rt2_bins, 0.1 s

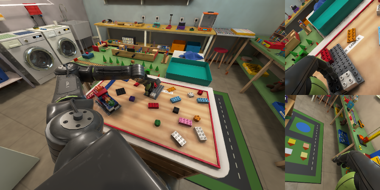R 356 -466 254, 0 0 -100, 100 0 0, 96, tips 15 -12 123, 21 106 124, 4 106 125, -13 107 122, -28 104 102. L 447 358 44, 0 -1 -100, -97 -24 1, 26, tips 15 -24 124, 24 -65 125, 6 -65 125, -10 -43 56, -22 -42 51. Base. Head 44 45. Camera 78 56 487, 50 49 -71, 70 -71 0

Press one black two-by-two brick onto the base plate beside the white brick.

0 128 128 128 128 128 128 0 128 128 128 128 128 128 128 128 128 128 128 128 128 128 128 128 128 126 128 128 128 226 128 128 128 128 128 128 128 128 128 128 128 128 128 128 128 128 128 128 128 128
